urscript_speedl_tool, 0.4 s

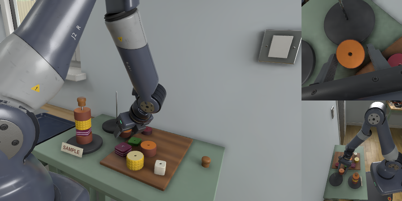R -77 327 603, -39 76 51, 79 0 61, 62. Camera 347, 2 32 95, 100 -5 0

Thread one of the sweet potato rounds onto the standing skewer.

speedl(in_tool([0.000, 0.001, 0.002, 0.00, 0.00, 0.00]), a=5)
rq_move(147)
